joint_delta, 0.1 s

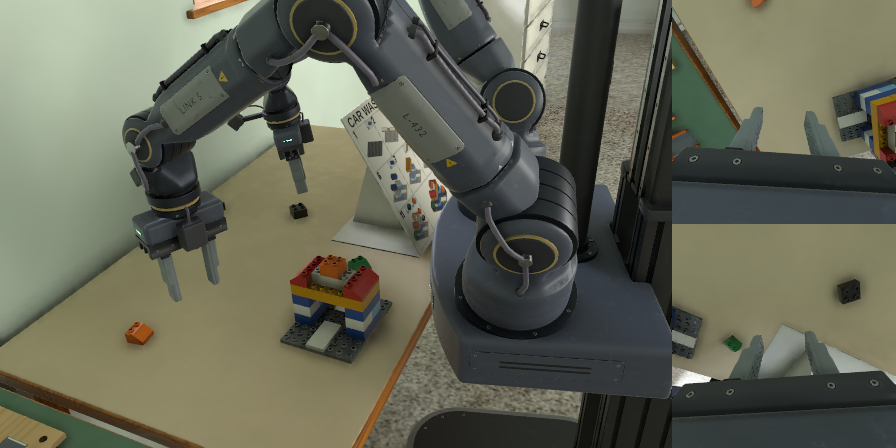R joints -7 34 1 100 -24 59 7, 440 -179 139, -14 -3 -99, 30 -95 -1, 48. L joints -3 34 2 92 -25 58 -22, 502 199 160, 0 0 -100, -66 -75 0, 48. Torso joints 473. Base. Camera 141 846 639, 20 -85 -49, -98 -18 -7

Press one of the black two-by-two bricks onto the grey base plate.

R567544490450466496378500 B500500500
